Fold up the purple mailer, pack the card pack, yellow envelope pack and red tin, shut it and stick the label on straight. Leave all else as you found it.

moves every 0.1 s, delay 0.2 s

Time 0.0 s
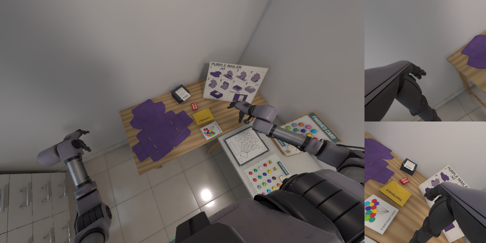C568 R587680338500600500457500591096t515488623i526605624m505606625r484606622l460602603e641600255 L358679294500600500542500409096t515512623i526395624m505394625r484394622l460398603e420638210 E475569

hold
B505500500
B518502500
B534503501
B545504502
B545503502
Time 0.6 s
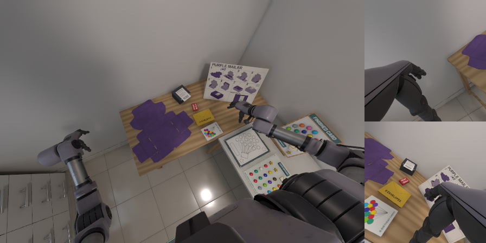C569 R587680338500600500457500591096t515488623i526605624m505606625r484606622l460602603e642599253 L359680293500600500542500409096t515512623i526395624m505394625r484394622l460398603e420638209 E475569

B536503501
B518502500
hold
hold
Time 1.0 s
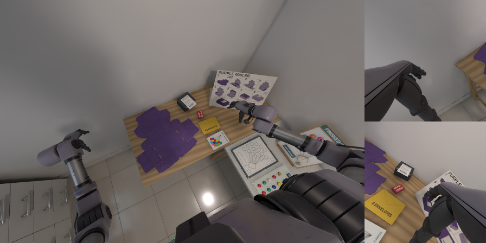C568 R586679339500600500457500591096t515488623i526605624m505606625r484606622l460602603e642600254 L358679294500600500542500409096t515512623i526395624m505394625r484394622l460398603e420638209 E475569

hold
hold
hold
hold
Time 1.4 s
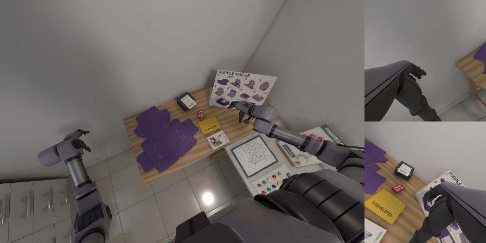C568 R587680338500600500457500590096t515488623i526605624m505606625r484606622l460602603e641600255 L358680294500600500542500409096t515512623i526395624m505394625r484394622l460398603e419638210 E475569

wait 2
E512500
E539500
E569500
E588500
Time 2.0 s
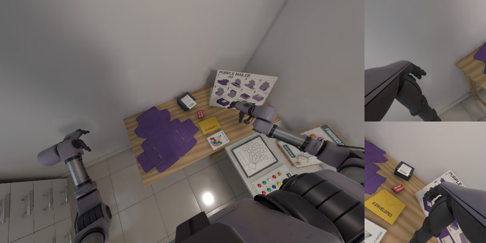C568 R587680337500600500458500591096t515488623i526605624m505606625r484606622l460602603e641600253 L359679295500600500542500409096t515512623i526395624m505394625r484394622l460398603e419638211 E475569

E584500
E560500
hold
hold
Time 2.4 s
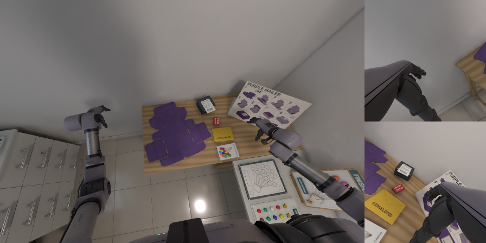C568 R613680305500600500489500599096t515488623i526605624m505606625r484606622l460602603e638600208 L383679337500600500511500401096t515512623i526395624m505394625r484394622l460398603e414638238 E494569

hold
hold
hold
hold
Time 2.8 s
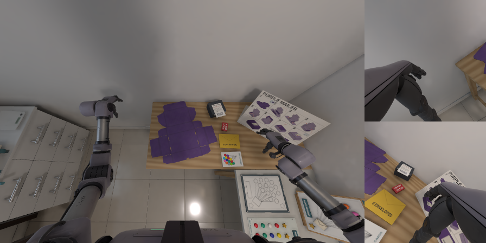C568 R620680292500600500500500600096t515488623i526605624m505606625r484606622l460602603e633600193 L394679349500600500500500400096t515512623i526395624m505394625r484394622l460398603e414638248 E500569

R516511506500503493500 L517510493498506499500
R529523512499505488500 L534521487496512499500
R518534515495503489500 L542525482495515498500
R500538518492500492500 L542522483495515498500
R479537521491496497500 L541520482495515498500
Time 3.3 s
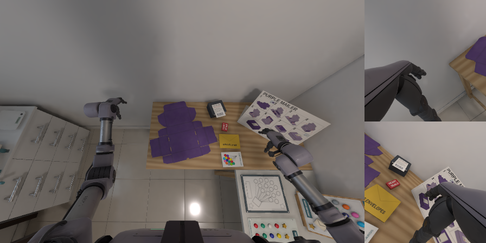C569 R626684294508600499504500600096t515488623i526605624m505606625r484606622l460602603e626612192 L402684347500600497491497400096t515512623i526395624m505394625r484394622l460398603e417640246 E500569

R466531522491493500500 L542520481496515497500
R460523522492492502500 L543519480497515496500
R456517523493491504500 L543517478497516496500
R455512522494489504500 L542514478498516496500
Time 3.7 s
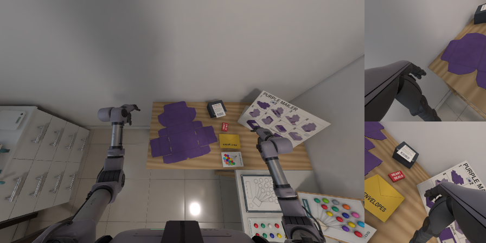C568 R621699302514598488500513599096t515488623i526605624m505606625r484606622l460602603e603638205 L420693338502600490469491405096t515512623i526395624m505394625r484394622l460398603e426644242 E500569

R454508523495488505500 L543514478498516495500
R454504522496488505500 L543512477499516495500
R454501522496488505500 L543511477499516495500
R454499520497488505500 L543509476500516494500
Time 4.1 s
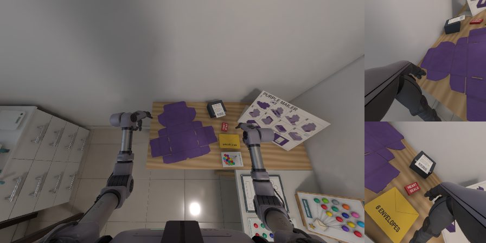C568 R601705312511597480483521596096t515488623i526605624m505606625r484606622l460602603e586646220 L438700329505599486447491416096t515512623i526395624m505394625r484394622l460398603e435647237 E500569

R454496520498488505500 L543507476501516494500
R453493520498487505500 L543505474501516493500
R455491519499487505500 L541503475502516493500
R453488519499486505500 L541502475503516492500
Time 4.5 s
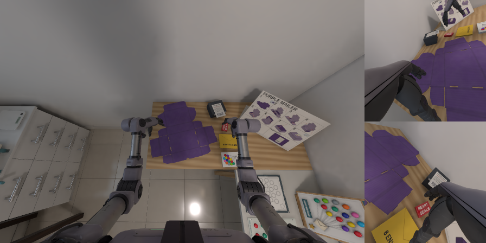C568 R580705321508597477464524590096t515488623i526605624m505606625r484606622l460602603e572648232 L457704318509598485427496431096t515512623i526395624m505394625r484394622l460398603e445650231 E500569

R457488516499487504500 L539500477503514492500
R474492510500492503500 L523499486502509495500
R491497503
hold
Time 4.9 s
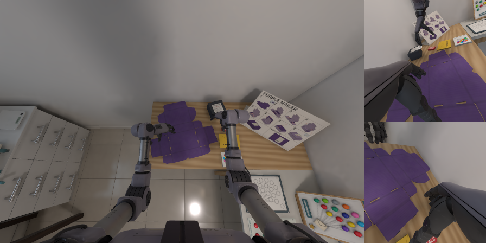C568 R561700329506597477445522581096t515488623i526605624m505606625r484606622l460602603e560646243 L475704307516598486414507450096t515512623i526395624m505394625r484394622l460398603e454650226 E500569

R500500500500500500500
hold
hold
Lt505497501i500497499m500499500
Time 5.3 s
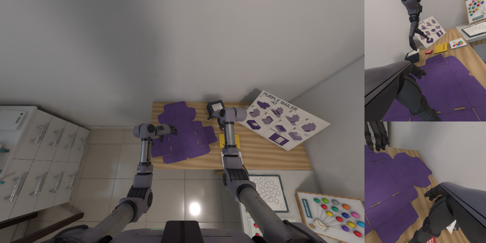C568 R559699329505597477443522579096t515488623i526605624m505606625r484606622l460602603e558645244 L477704306517598487412509453096t515512623i526395624m505394625r484394622l460398603e455650225 E500569

Lt534476501i501487494m500492499r500497499
Lt556446489i502478488m500478495r499488496l499496497
Lt551421468i504469477m500465486r498475488l498492495
Lt513414454i503476480m500469484r497473484l497486488
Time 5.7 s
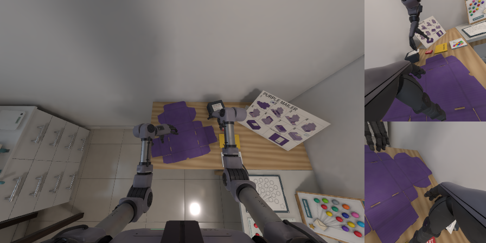C568 R558699330505597477443522579096t515488623i526605624m505606625r484606622l460602603e558645244 L477704306517598486412509453096t538498625i527386621m505388625r484392621l460398603e455650225 E500569

Lt484437463i502487488m500482487r498482487l496484485
Li501494494m500490491r499490491l498489490
Lt489492496i500499498m500496496
Lt495503506i499506506m500518512r501508506l500500499
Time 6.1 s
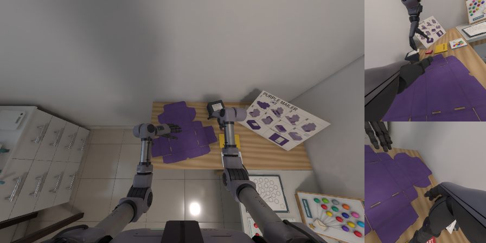C568 R558699330505597477443522579096t515488623i526605624m505606625r484606622l460602603e558645244 L477704306517598486412509453031t566403577i530360602m505353608r481363605l457384593e455650225 E500569

Lt492511513i498517514m500576518r505554520l505523514
Lt484516516i498522515m500605481r508595494l514564509
Lt477517513i498517510m500579444r507585452l516578474
Lt484512506i499508504m500532448r503543442l510553453
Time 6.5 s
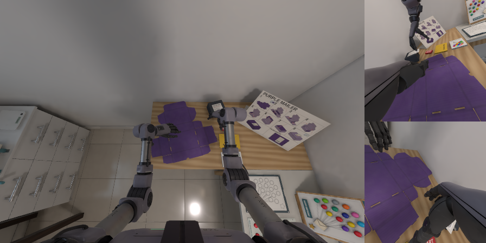C568 R559699330505597477443522579096t515488623i526605624m505606625r484606622l460602603e558645244 L477704306517598486412509453002t554406586i528374613m505404626r484397621l460397600e455650225 E500569

Lt490505500i500502500
Lt497503500i500500499m500500493
Lt498502501i500500499m500499495r500499494l500500495
Rt505503501i500503499 Lt499502501i500497498r500499496l500499496
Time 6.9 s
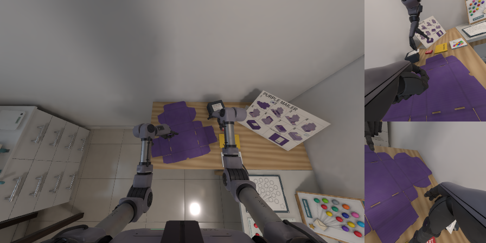C568 R559699330505597477443522579096t515488623i526605624m505606625r484606622l460602603e558645244 L477704306517598486412509453000t534420594i526391623m505461568r489463563l473465559e455650225 E500569

Rt534524502i501513494m500508499r500503499 Li500496498
Rt556554489i502522488m500522495r499512496l499504497
Rt551579468i504531477m500535486r498525488l498508495
Rt513586454i503524480m500531484r497527484l497514488
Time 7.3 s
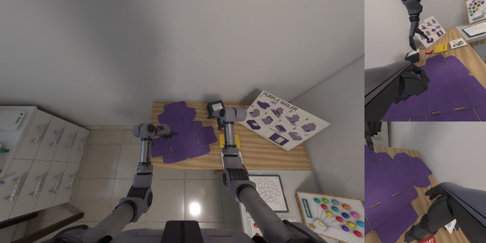C568 R559699330505597477443522579096t538502625i527614621m505612625r484608621l460602603e558645244 L477704306517598486412509453000t533422595i526393624m505459564r489462559l473464555e455650225 E500569

Rt484563463i502513488m500519487r498519487l496516485
Ri501506494m500510491r499510491l498511490
Rt487510496i500501498m500504496
Rt495497506i499494506m500477515r501492506l500500499
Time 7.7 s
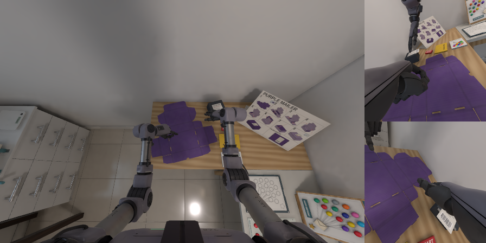C568 R558699330505597477443522579032t566597578i530640601m505648608r481638605l457616593e558645244 L477704306517598486412509453000t533422595i526393624m505459564r489462559l473464554e455650225 E500569

Rt493489513i498483514m500420516r505450520l505477514
Rt485483516i497478515m500395476r508407497l514436509
Rt478484512i498483510m500425440r507413450l516422474
Rt483489506i499492504r503453442l510447453
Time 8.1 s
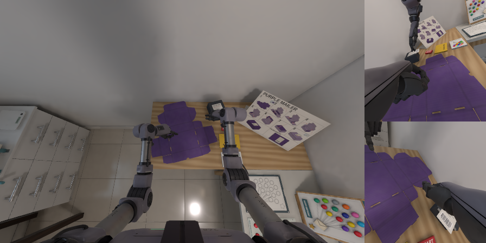C568 R558699330505597477443522579000t554594586i528626613m505591626r484605620l460603600e558645244 L477704306517598486412509453000t533422595i526393624m505459564r489462559l473464554e455650225 E500569

Rt490493501i500498500m500498477
Rt496496501i500500499m500500494
Rt498497501i500500499r500501494l500500495
R500502500i500503498l500501496 L501502500
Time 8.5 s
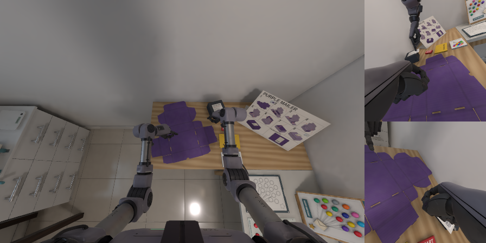C568 R558699330505597477443522579000t534580594i526609623m505540565r489536564l473535559e558645244 L477704306517598486412509453000t533422595i526393624m505459564r489462559l473464554e455650225 E500569

R500508500i500504498r500501497e500508499 L501508500e501508500
R500516500e500517499 L500516500e501517500
R500522499e500522499 L499523499e500522500
R500526499e500522500 L500527500e499521501
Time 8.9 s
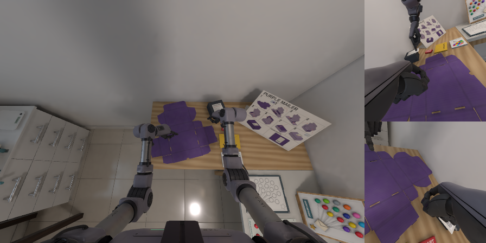C568 R559700330505597478443522579000t533578595i526607624m505540564r489537559l473536555e558644244 L477705306517598486412509453000t533422595i526393624m505459564r489462559l473464554e455649225 E500569

R500525500e500521500 L500525500e500520501
R500522500e500520500 L500521500e500520500
R500519501e500521500 L500519500e500521500
R500519500e500521500 L500519500e501521500
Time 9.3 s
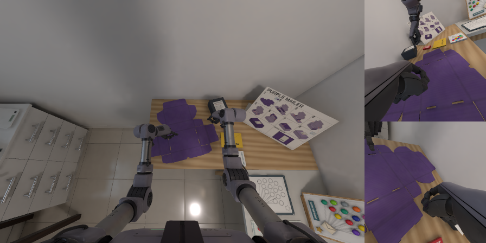C568 R559701329505597477443522579000t533578595i526607624m505540564r489537559l473536554e558644244 L477706306517598486412509453000t533422595i526393624m505459564r489462559l473464554e455649225 E500569

R500518500e500522500 L500519500e501521500
R500513500e500520500 L500513500e501519500
hold
hold
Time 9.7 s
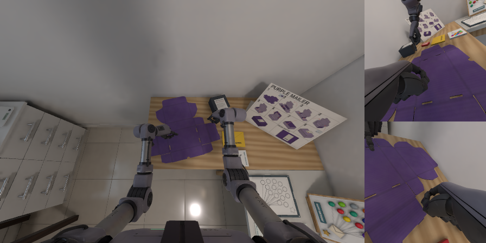C568 R559700329505597477443522579000t533578595i526607624m505540564r489537559l473536554e558644244 L477705306517598486412509453000t533422595i526393624m505459564r489462559l473464554e455649225 E500569

hold
hold
hold
R508511501500502500500 L499513500499502500500
R514520501500504500500 L499524501499503501500
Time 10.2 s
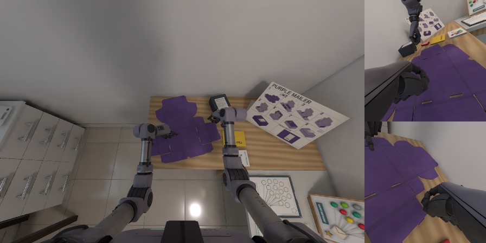C568 R559699330505597477443522579000t533578595i526607624m505540564r489537559l473536554e558645244 L477704306517598486412509453000t533422595i526393624m505459564r489462559l473464554e455650225 E500569

R511521500 L500523501500503501500
R504516498 L500517501
R501509494 L499512500i500497498
R503504488 L499510499i500498498
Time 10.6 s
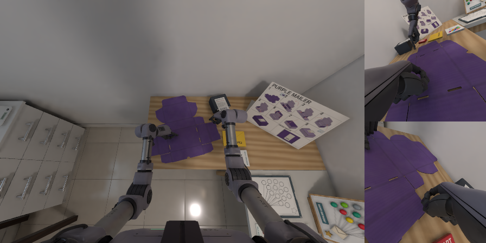C568 R562706330505597477445522581000t533578595i526607624m505540564r489537559l473536554e561645244 L477712306516598485411508456000t533422595i526393624m505459564r489462559l473464554e454650228 E500569

R508501481i500503498 L501509499i500499498
R510501474i500503498
R510502470i500503498 Li500501498
R509502469i500503497 L500505498499499503500i500504500
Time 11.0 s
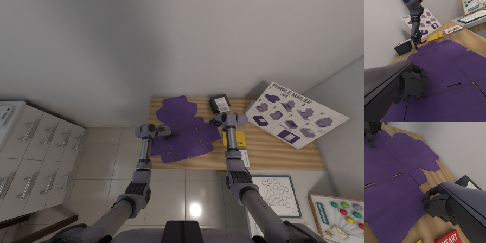C568 R564708325505597478446521581000t533578595i526609623m505540564r489537559l473536554e562647239 L477714307519597486411511457000t533422595i527387621m505459564r489462559l473464554e452650229 E500569

R507502469 Li499507502
R505501473i500501497 L500503498i499510503
R503500485i500498498 L500500499i499512504
R501497499i500499498 L499496498i499509504
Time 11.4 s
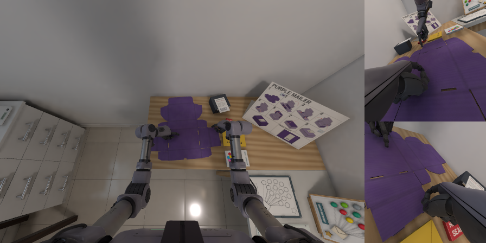C568 R567708313504597478446521581000t533578595i527614620m505540564r489537559l473536554e566650227 L477714307519597486411511456000t533422595i527384617m505459564r489462559l473464554e452650229 E500569

R500490506i500498499 L498489499i499508504
R500484506i500497502 L498484502i499506503
R498486508500494498500i500497503 L496484517499499502500i500500501
R496492512501487497500i500498503 L491486532500498502500
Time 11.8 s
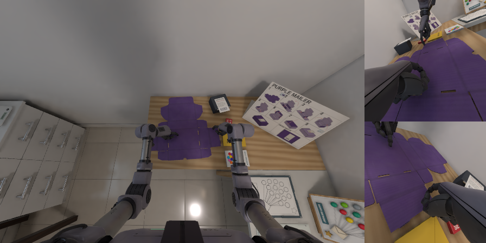C568 R568706311504597477446521581000t533578595i527612617m505540564r489537559l473536554e568650225 L477712307517597486411509456000t533422595i526392621m505459564r489462559l473464554e453650228 E500569

R494494516501484497500i500497502 L487486542500498503500i500497500
R495495514500484497500i500500501 L488487539500498503500
R496495513500485496500 L494492524
R496495513501484496500
